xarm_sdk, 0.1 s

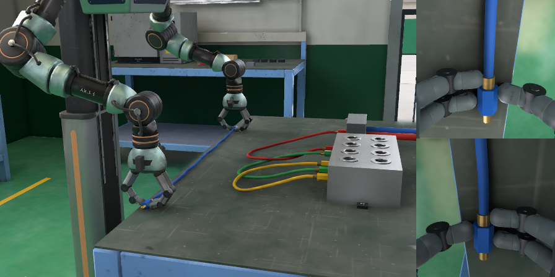R 260 -390 820, 0 0 -100, 100 0 0, 14, tips 0 -19 130, 12 12 131, -12 14 131. L 261 398 819, 0 0 -100, -100 0 0, 15, tips 0 19 129, 12 -10 130, -12 -15 130. Base. Camera 730 -1384 1256, -30 92 -24, 95 30 -2
right.set_servo_cartesian([260.4, -389.8, 819.8, 179.9, 0.1, 90.1])
right.set_gripper_position(95)
right.move_thumb(0.0, -18.5, 129.5)
right.move_index(11.5, 11.6, 130.8)
right.move_middle(-11.5, 13.8, 130.7)
left.set_servo_cartesian([260.8, 398.3, 818.9, -179.7, 0.1, -90.0])
left.set_gripper_position(99)
left.move_thumb(0.0, 19.1, 129.1)
left.move_index(11.5, -10.0, 130.3)
left.move_middle(-11.5, -15.3, 130.3)
base.move(0.0, 0.0, 0.0)

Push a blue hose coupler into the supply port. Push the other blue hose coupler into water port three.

right.set_servo_cartesian([260.1, -389.8, 819.6, 179.9, 0.1, 90.1])
right.set_gripper_position(0)
right.move_thumb(0.0, -9.1, 124.7)
right.move_index(11.5, 6.6, 127.1)
right.move_middle(-11.5, 6.4, 126.7)
left.set_servo_cartesian([259.9, 398.5, 817.7, -179.8, 0.1, -90.0])
left.set_gripper_position(89)
left.move_thumb(0.0, 18.7, 129.4)
left.move_index(11.5, -5.0, 130.3)
left.move_middle(-11.5, -16.2, 130.6)
base.move(0.0, 0.1, 0.0)
